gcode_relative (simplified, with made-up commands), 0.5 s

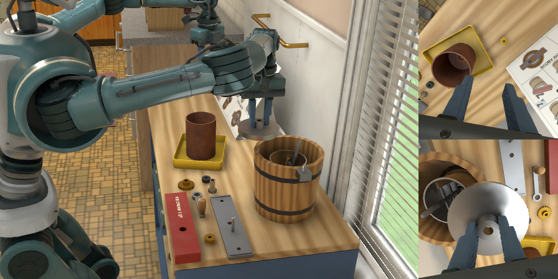R 537 -144 268, 0 0 -100, -96 26 0, 27. L 590 264 292, 1 0 -100, 96 29 0, 40. Base. Camera -75 -1070 786, 40 79 -46, 89 -45 1

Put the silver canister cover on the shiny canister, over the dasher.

T1 G91 G1 X-5.1 Y-37.9 Z-9.2 A0.2 B-0.1 C0.5 S0.0
